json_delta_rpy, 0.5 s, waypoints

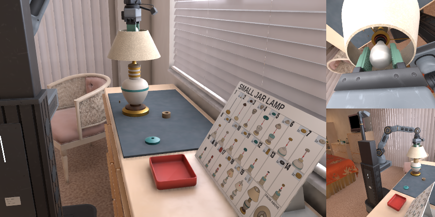R 240 -446 387, 0 0 -100, -94 33 0, 44. Base. Camera -1107 -350 498, 93 -16 -33, -17 -99 0

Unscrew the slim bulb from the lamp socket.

{"arm": {"position": {"x": 0.0, "y": 0.0, "z": -0.1}, "rotation": {"roll": 0.0, "pitch": 0.0, "yaw": 30.2}, "grip": 0.63}, "base": {"forward": -0.1, "left": 0.0, "turn_left": 0.0}}
